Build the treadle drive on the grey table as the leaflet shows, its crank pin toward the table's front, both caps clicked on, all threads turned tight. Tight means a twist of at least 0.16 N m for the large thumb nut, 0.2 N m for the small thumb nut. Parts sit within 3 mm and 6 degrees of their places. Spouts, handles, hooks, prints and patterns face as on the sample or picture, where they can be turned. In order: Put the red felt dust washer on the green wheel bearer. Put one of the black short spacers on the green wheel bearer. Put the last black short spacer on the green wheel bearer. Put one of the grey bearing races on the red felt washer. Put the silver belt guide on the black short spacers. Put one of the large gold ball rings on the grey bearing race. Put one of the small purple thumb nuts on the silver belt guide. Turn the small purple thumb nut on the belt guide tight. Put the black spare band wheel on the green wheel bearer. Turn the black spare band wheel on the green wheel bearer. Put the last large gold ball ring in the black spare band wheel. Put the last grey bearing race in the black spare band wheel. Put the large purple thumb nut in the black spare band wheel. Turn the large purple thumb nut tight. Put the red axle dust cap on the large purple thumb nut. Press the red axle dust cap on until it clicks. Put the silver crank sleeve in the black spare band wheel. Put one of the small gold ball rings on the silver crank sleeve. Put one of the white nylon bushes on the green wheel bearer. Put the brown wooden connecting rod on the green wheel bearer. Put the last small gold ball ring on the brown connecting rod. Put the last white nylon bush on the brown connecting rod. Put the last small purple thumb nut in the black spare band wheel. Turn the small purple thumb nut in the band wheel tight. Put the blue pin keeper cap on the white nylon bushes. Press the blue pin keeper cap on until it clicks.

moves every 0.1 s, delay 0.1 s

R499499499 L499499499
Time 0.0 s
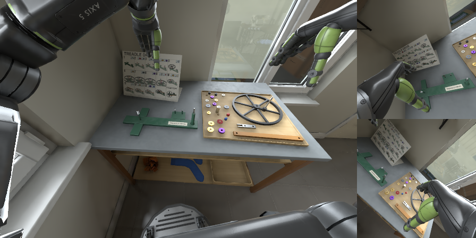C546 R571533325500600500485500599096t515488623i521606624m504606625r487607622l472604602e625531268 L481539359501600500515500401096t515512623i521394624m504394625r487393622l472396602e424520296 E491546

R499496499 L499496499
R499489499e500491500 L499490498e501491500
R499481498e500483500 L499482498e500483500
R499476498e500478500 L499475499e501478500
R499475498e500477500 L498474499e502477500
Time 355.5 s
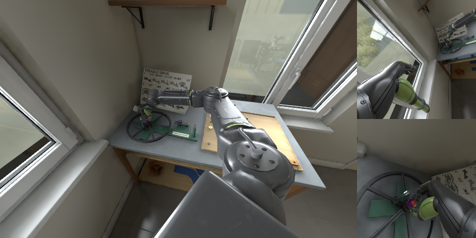C542 R448627394501600500429500570024t515527624i524565625m506567625r490540564l479539558e537566351 L420528210490596525535527410096t515512623i521394624m504394625r487393622l472396602e401546138 E452542

Ri500502501
Ri500501500r500500501l500500501
hold
R501494499
R501486499
R506481500
R514482499
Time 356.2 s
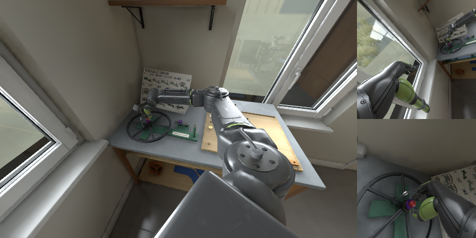C542 R448624394501600500429500570027t515526624i524567625m506568625r490540566l479539559e538564351 L420528210490596525535527410096t515512623i521394624m504394625r487393622l472396602e401546138 E452542

R525487500500501501500
R537494500500502500500
R546499500500503500500
R550499500499503500500
R552499500499503500500
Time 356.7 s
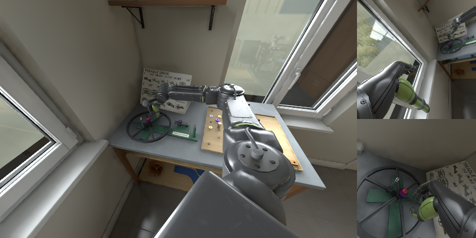C542 R467620394500600500431500573027t515526624i524567625m506568625r490540566l479539560e557562348 L420528210490596525535527410096t515512623i521394624m504394625r487393622l472396602e401546138 E452542

R552499499500503500500
R551499499500503500500
R551499500500503500500
R551499500500503500500
R552499500499503500500
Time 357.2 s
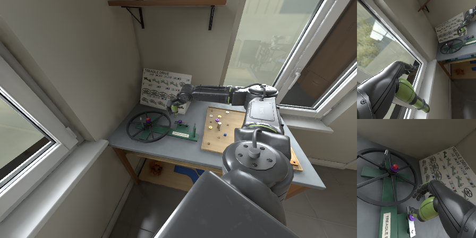C542 R492620394500600501435499576027t515526624i524567625m506568625r490540566l479539560e575558340 L420528210490596525535527410096t515512623i521394624m504394625r487393622l472396602e401546138 E452542

R552499500499502500500
R552500500500502500500
R551500500500503499500e525490476
R550499500500503499500e522493476
R551499501500503500500
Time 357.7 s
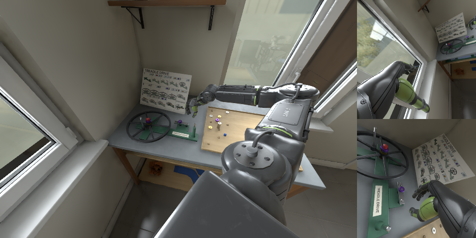C542 R521620395500600500439500579027t515526624i524567625m506568625r490540566l479539560e591551327 L420528210490596525535527410096t515512623i521394624m504394625r487393622l472396602e401546138 E452542

R552499500500503500500
R552499500500503500500
R551499500500503500500
R549502500499503499500
R545507500499503499500
